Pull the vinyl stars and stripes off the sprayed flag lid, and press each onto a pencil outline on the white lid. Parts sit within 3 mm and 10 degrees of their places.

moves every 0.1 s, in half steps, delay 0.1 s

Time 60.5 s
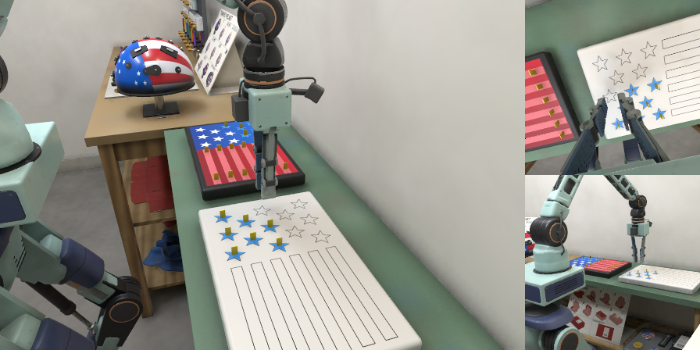C530 R498584397500600500528500404024e429460400

R471498611
R471500611
R471500611
R471500611
R473500610
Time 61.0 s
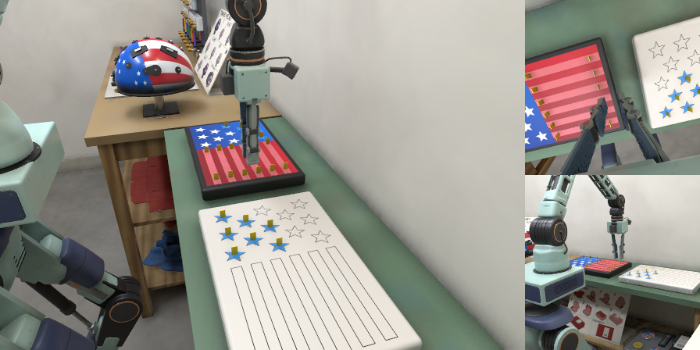C530 R491584424500600499528499404024e424459411

R471502611
R471502611
R470500609
R471500611
R471500611
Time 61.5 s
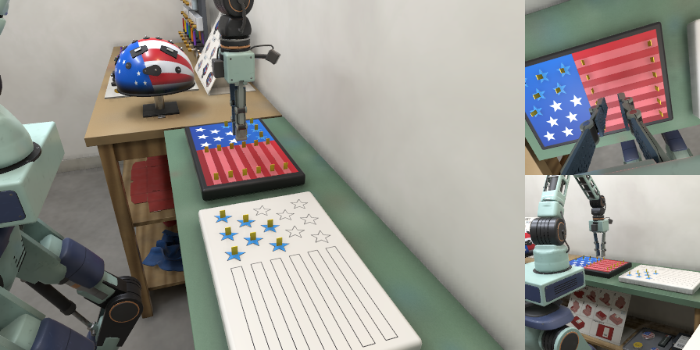C530 R483584457500600499528499404024e421462423

R471502611
R471504611
R473512604
R475520597
R478524581
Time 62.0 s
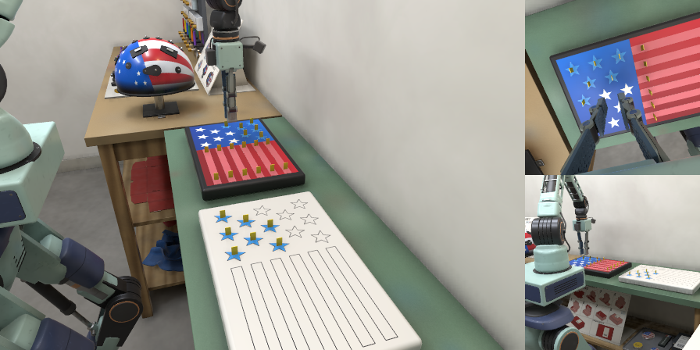C530 R476586484500600499528499404024e420470437

R484526560
R490522535
R496510514
hold
hold
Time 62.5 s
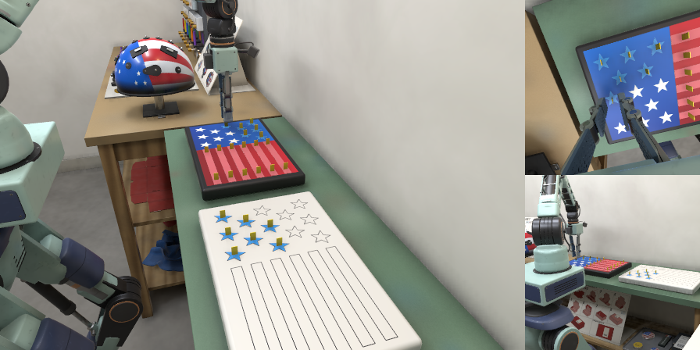C530 R473591495500600500528499404024e421474442

hold
R502514499
R502528499
R500526500
R500514500
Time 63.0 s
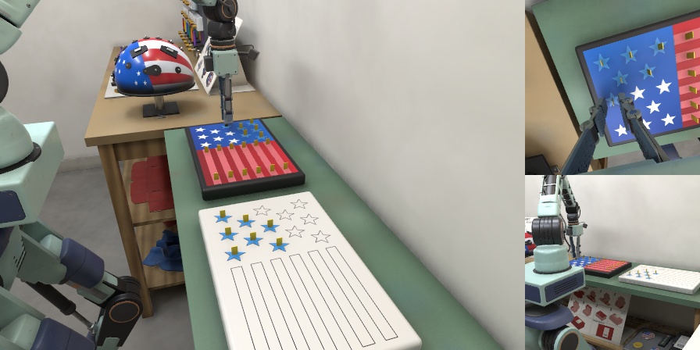C530 R473594495500600500528500404024e422476443

hold
hold
R500500500500500500476
hold
hold
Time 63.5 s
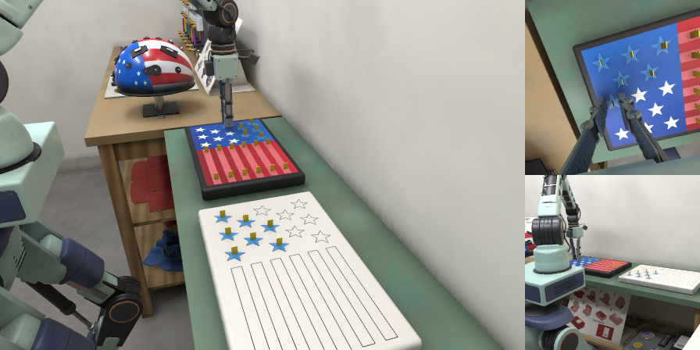C530 R473595495500600500528500404016e422476443

hold
hold
hold
R499478498e491492497
R502456493e486480488
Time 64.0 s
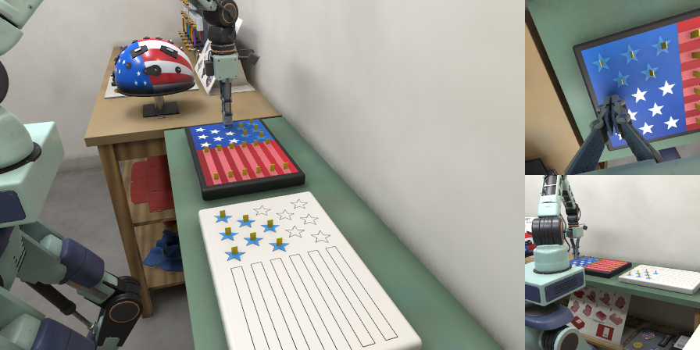C530 R473595495500600500528500404000e421475443

R507446470e489470474
R515456443e494464462
R523470417
R526482399
R529492389
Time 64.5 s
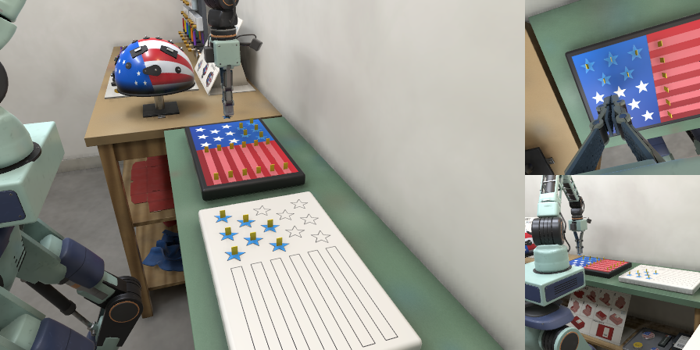C530 R477584481501600500528500404000e420466432

R529496389
R529498389
R527500390
R527500390
R529500389
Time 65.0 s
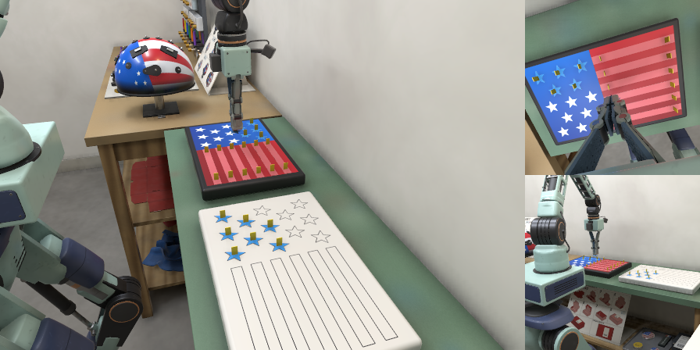C530 R484583451500600500528500404000e421460418

R530500391
R528500392
R529500389
R527500390
R529504389
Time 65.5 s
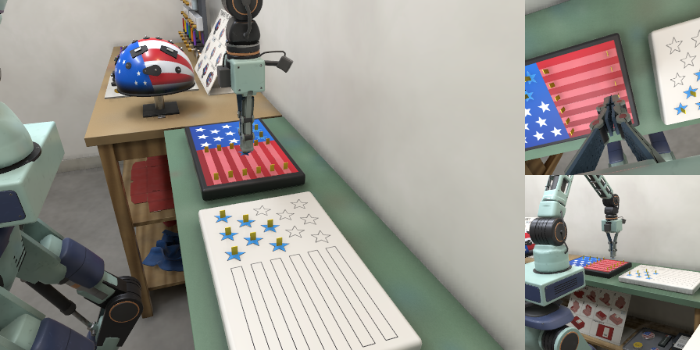C530 R492583418500600500528500404000e425458406

R528506392
R528516398
R524522412
R518526433
R512524454
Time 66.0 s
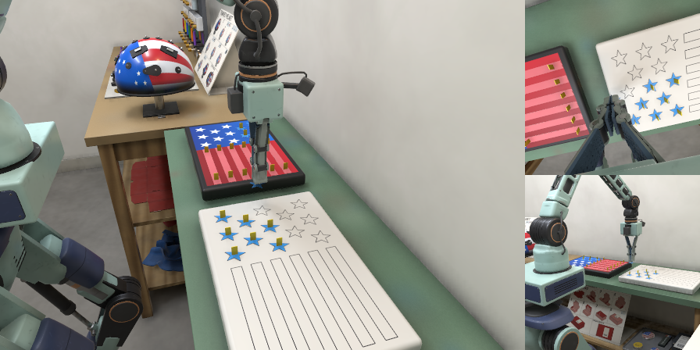C530 R498588393500600500528501404000e432461397

R505516475
R502506493
hold
hold
R500516500
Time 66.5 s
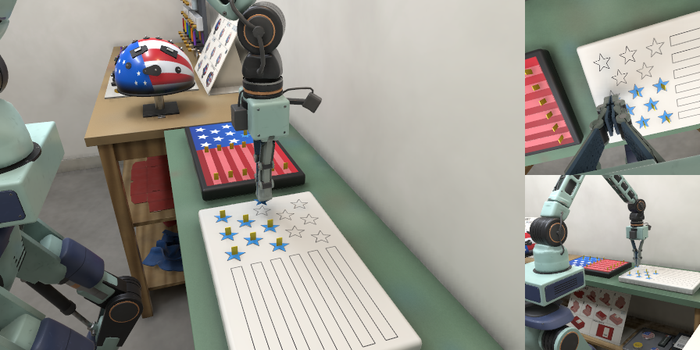C530 R499590390500600500528500404000e433462397

R500532500
R501534502
R500522500
R500510500
hold
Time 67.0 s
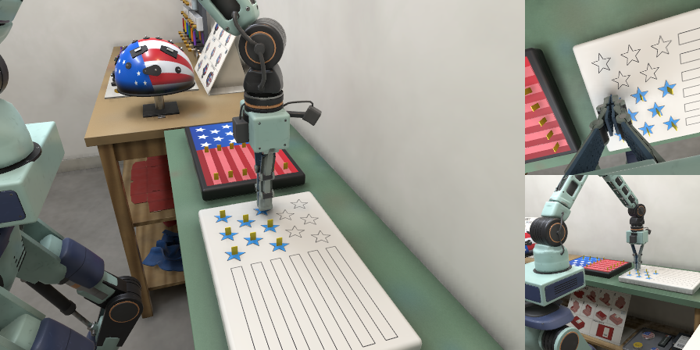C530 R499595390500600500528500404000e437465397

hold
R499506498500500500518
hold
hold
hold
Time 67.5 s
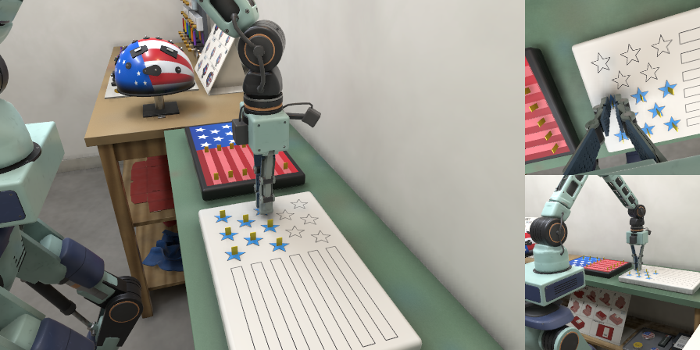C530 R499596390500600500528500404024e437465397

hold
R500500500
R500488500
R500468500e484488507
R498454513
R495452537
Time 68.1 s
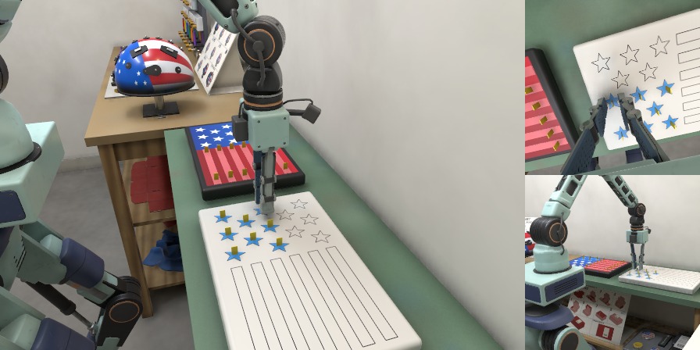C530 R499590391500600500528500404024e433462398

R491462564
R489476588
R485486602
R486494606
R486498606
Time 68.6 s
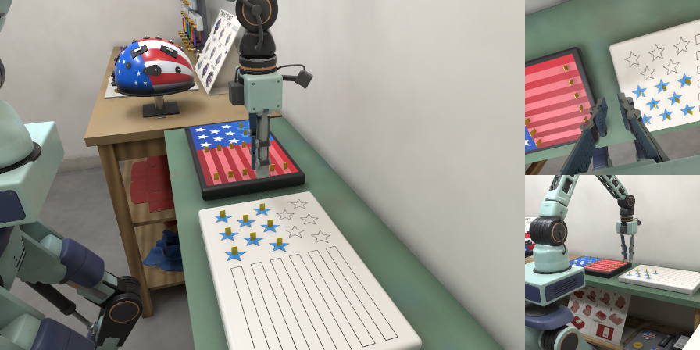C530 R496584414500600500528500404024e427460406

R484500606
R484500606
R485500608
R485500608
R485500608
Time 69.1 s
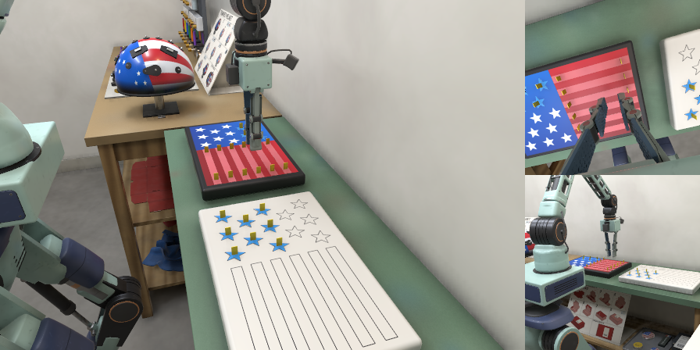C530 R492584443500600499528499404024e426463418

R484502606
R485508608
R485514604
R488520592
R490522573
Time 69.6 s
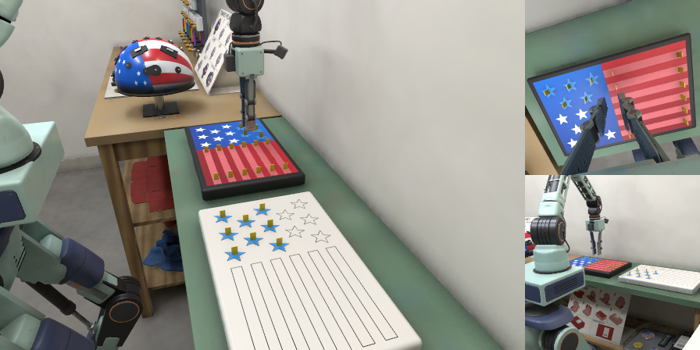C530 R489586469500600499528499404024e426470431

R493524555
R496520533
R498510513
hold
hold
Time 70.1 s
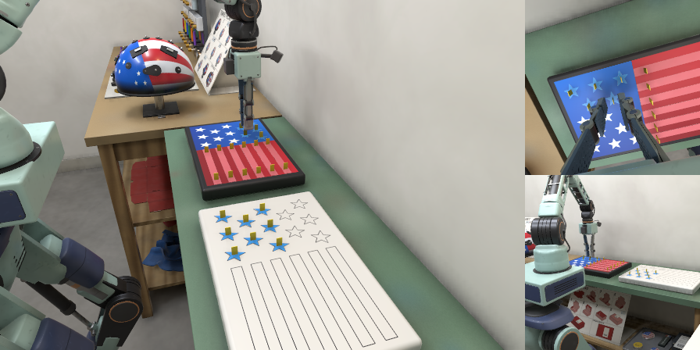C530 R488590479500600500528500404024e427474436

hold
R500514500
R499528498
R499526498
R500514500
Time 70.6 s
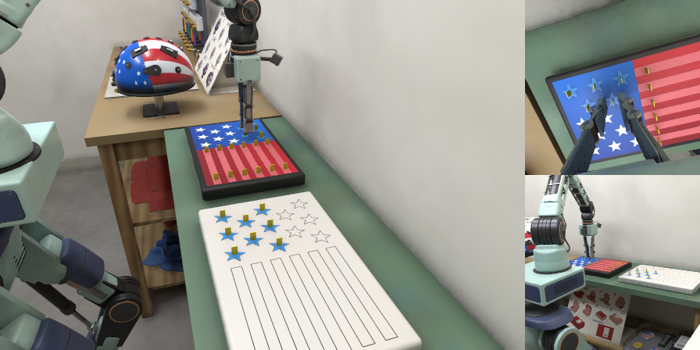C530 R488595479500600500528500404024e429475436

hold
R500502500
R500500500500500500476
hold
hold
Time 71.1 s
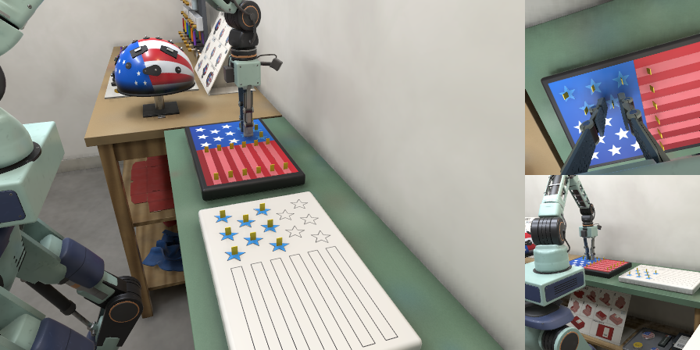C530 R488595479500600500528500404022e429475437

hold
hold
hold
hold
hold
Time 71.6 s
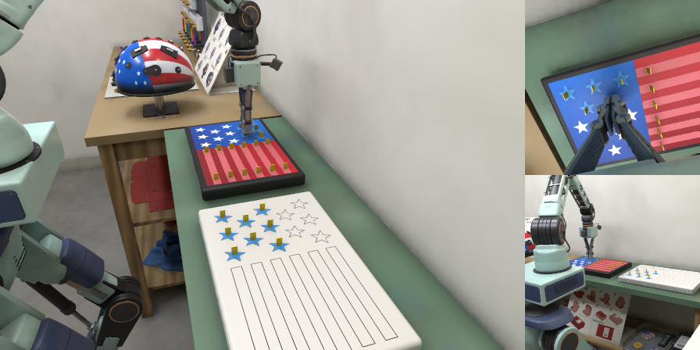C530 R488595479500600500528500404000e429475437

hold
hold
R502478499
R502456493
R507448470
R515456443
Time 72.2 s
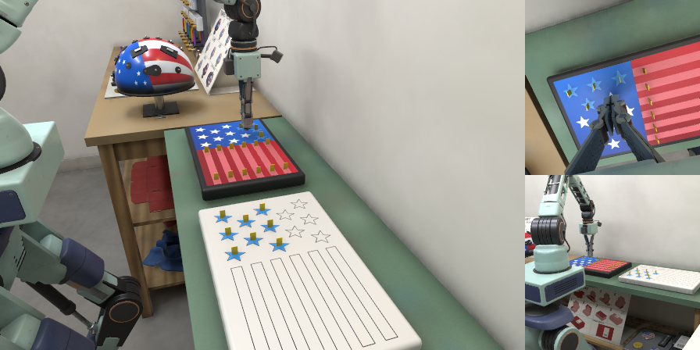C530 R488588476501600500528500404000e427472433

R523470415
R526482399
R528492392
R527496390
R529498389e508490461
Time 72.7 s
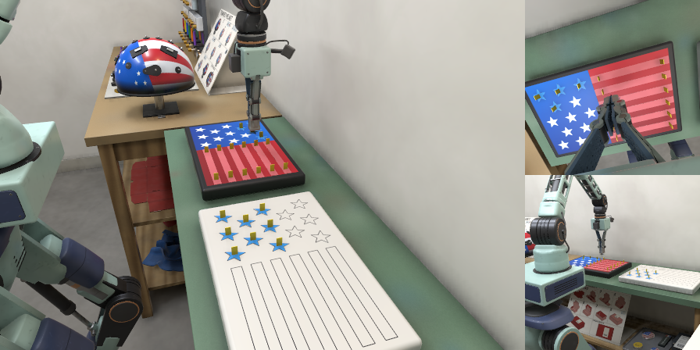C530 R496583447500600500528500404000e428465420

R529500389
R528500392
R529500389
R529500389
R528500392
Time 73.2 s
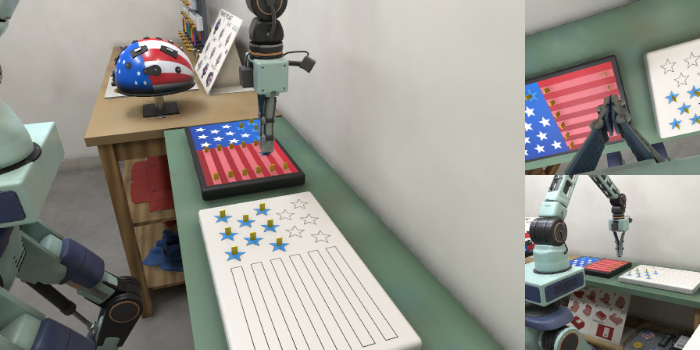C530 R502583420500600500528500404000e431463409

R528500392
R528502392
R529504389
R528508394
R526514399
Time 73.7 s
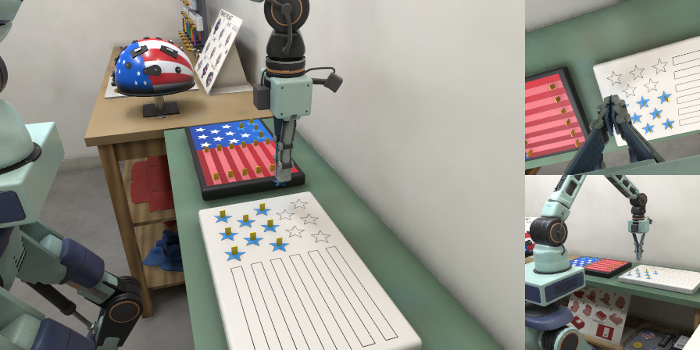C530 R510584387500600500528500404000e437465397

R523522410
R518526433
R512526454
R505514477
R502504493
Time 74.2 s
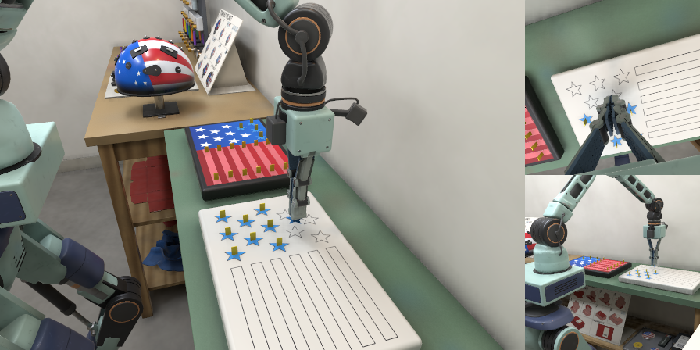C530 R514589374500600500528500404000e443470390

hold
hold
R500516500
R500532500
R500534500
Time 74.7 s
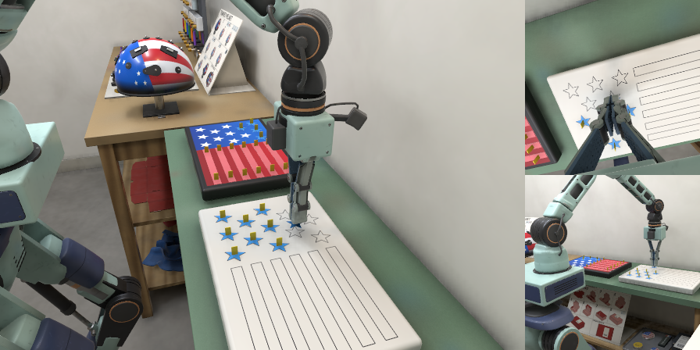C530 R514594374500600500528500404000e445471390

R500524500
R498512501
hold
hold
R500506500501500502518
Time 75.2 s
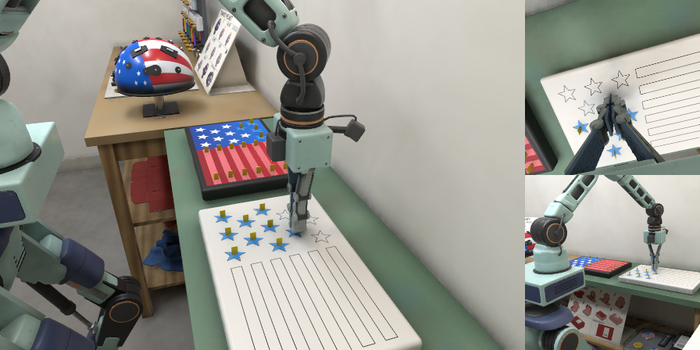C530 R514595374500600500528500404001e446472390

hold
hold
hold
R500496500
R500478500
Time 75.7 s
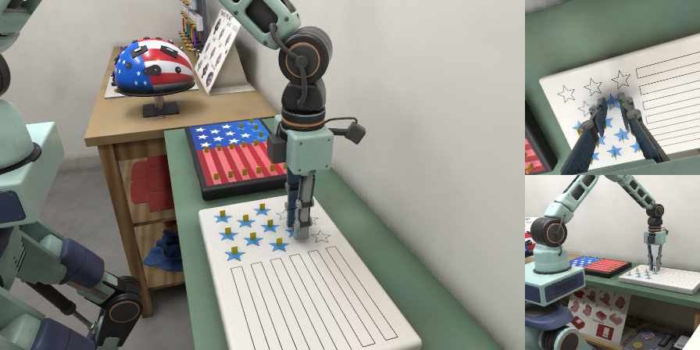C530 R514596374499600500528500404024e446473389

R497456505
R492450528
R486456555
R479470585
R472482602
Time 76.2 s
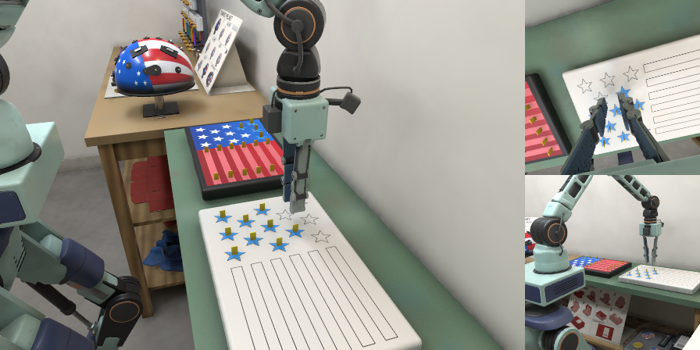C530 R510585388500600500528500404024e439466394

R470492609
R473496610e476490550
R471500611
R470500613
R470500609
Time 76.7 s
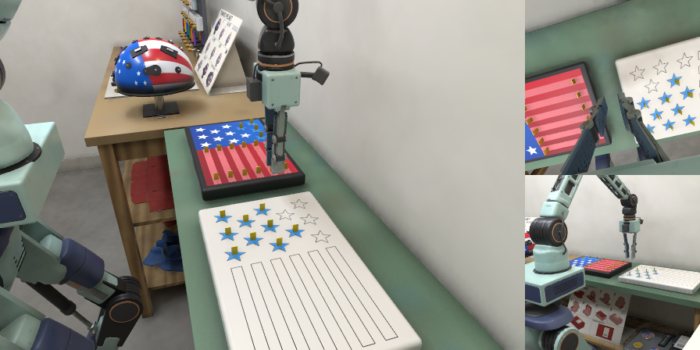C530 R502584418500600500528500404024e432463407

R471500611
R472500612
R473500610
R471502611
R470500609
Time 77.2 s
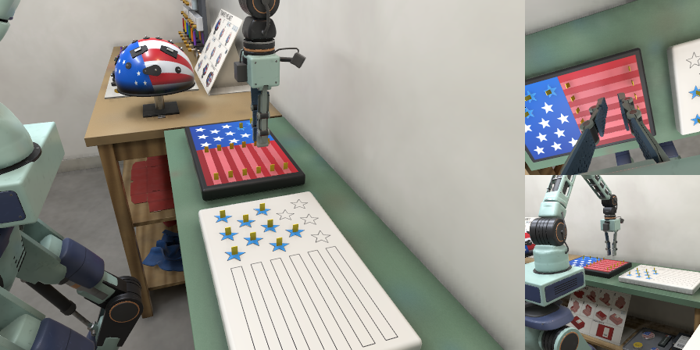C530 R496584445500600500528500404024e428465419

R470500609
R471500611
R471504611
R472508608
R474516601
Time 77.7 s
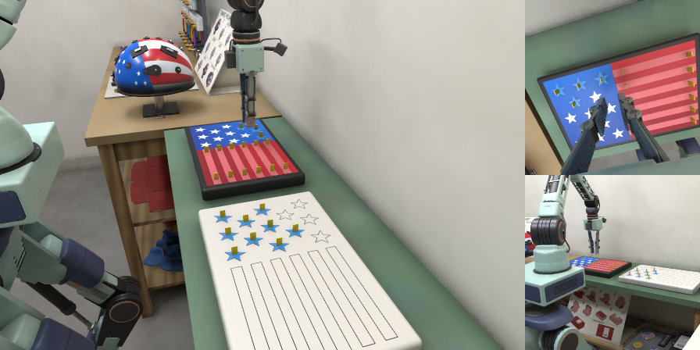C530 R487585477500600499528500404024e426470432

R477522590
R481526571
R488524548
R495516523
hold
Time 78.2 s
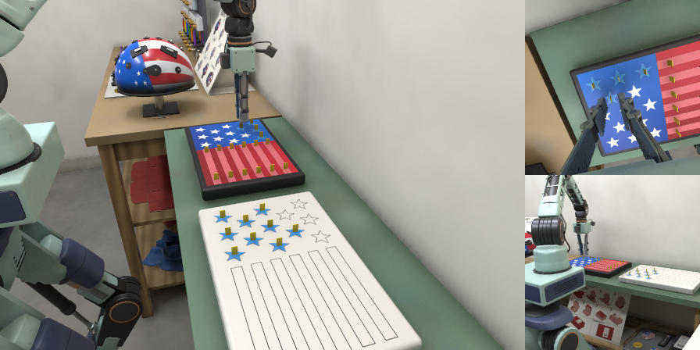C530 R484591491500600499528500404024e426478441

hold
R500498500
R500502500
R500514500
R500526500
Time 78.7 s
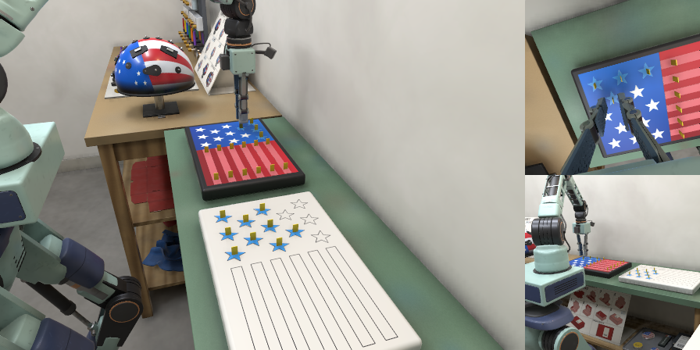C530 R484592491500600500528500404024e427478441

R500524500
R500514500
hold
hold
R502500499500500500476
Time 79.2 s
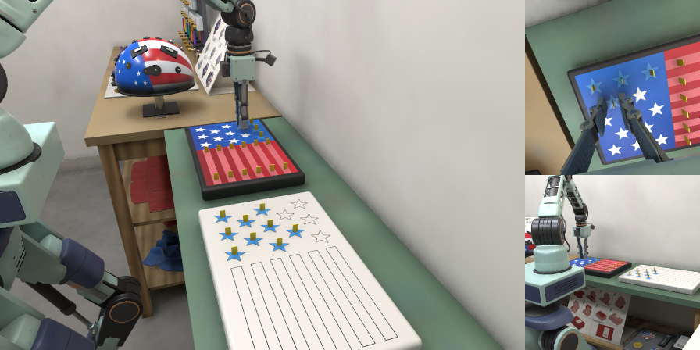C530 R484595491500600500528500404024e427480442

hold
R500500500
hold
hold
hold
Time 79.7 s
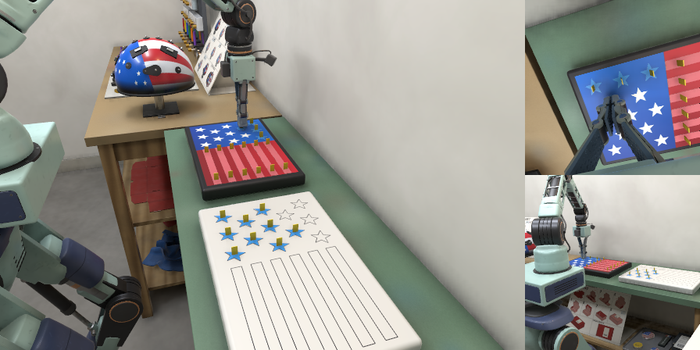C530 R484595491500600500528500404000e428480442

hold
hold
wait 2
R499478498
R502456493
R507448470
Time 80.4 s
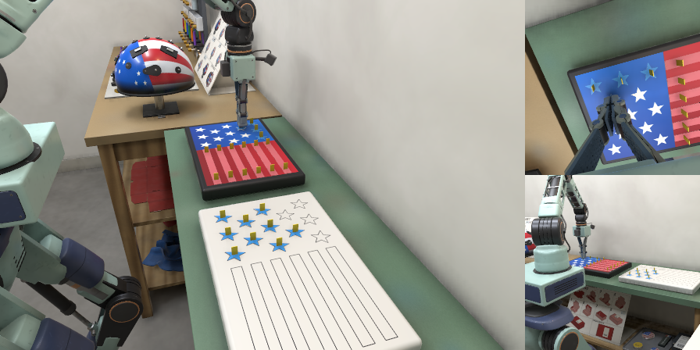C530 R484592491500600500528500404000e426477441

R515456443
R523468415e495464458
R528480398
R528490392
R529496389
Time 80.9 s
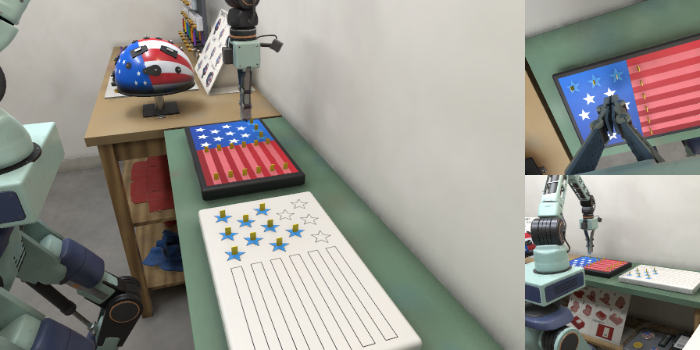C530 R489583471500600501528501404000e426468429

R527500390
R529500389
R528500392
R527500390
R527500390
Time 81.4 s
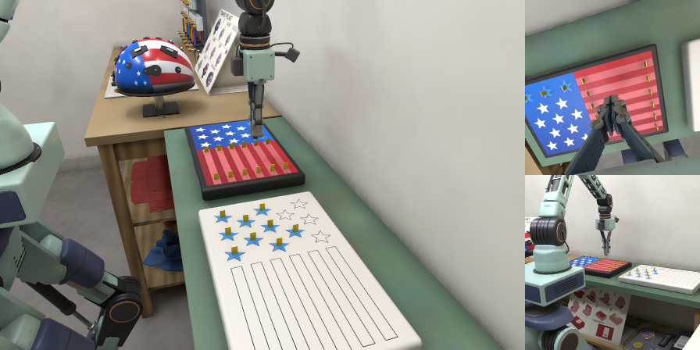C530 R497583438500600501528501404000e428464416

R528500392
R528500392
R529500389
R529502389
R528508392
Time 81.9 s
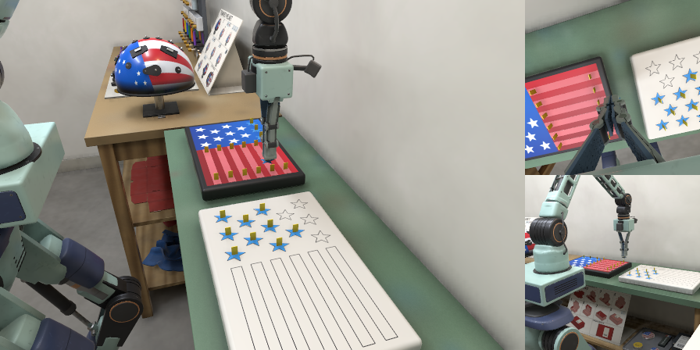C530 R504583408499600500528501404000e433463404

R527516401
R523522410
R517526431
R510526455
R506516479
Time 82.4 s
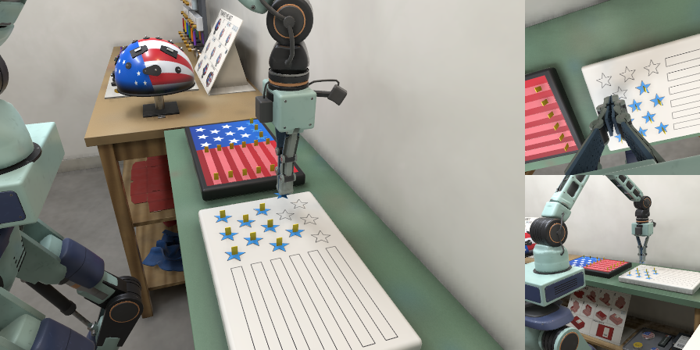C530 R510589387499600501528501404000e440467395

R502504493
hold
hold
R501518502
R503534501
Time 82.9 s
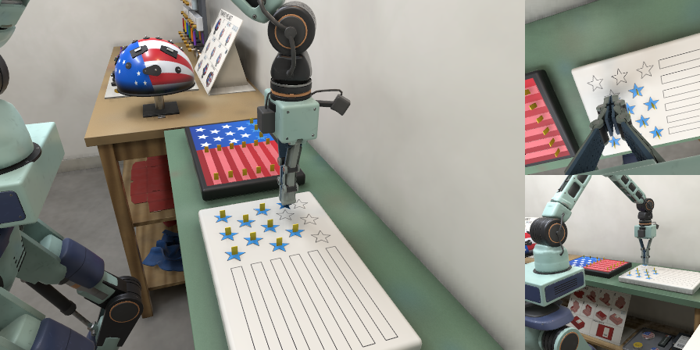C530 R510590386500600500528500404000e441468395

R502534499
R500522500499500498500
R498510501
hold
hold
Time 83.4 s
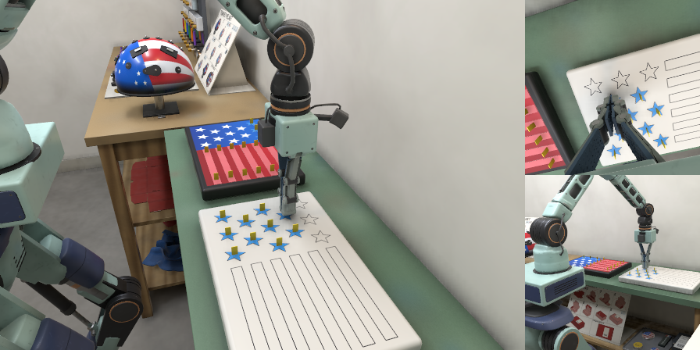C530 R510595386500600500528499404000e443470395

R500506500501500502518
hold
hold
hold
hold
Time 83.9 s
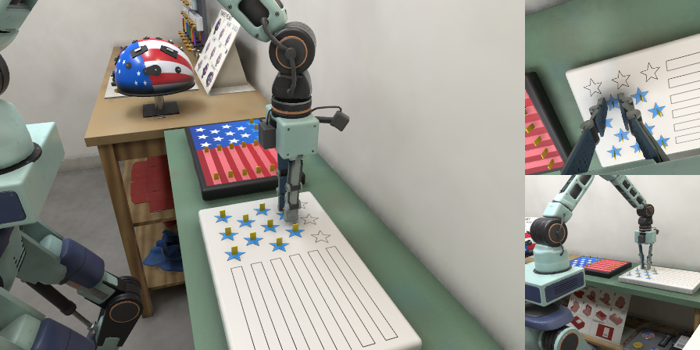C530 R510596386499600500528500404024e443470395

hold
R500488500
R500468500
R498454513
R495452535
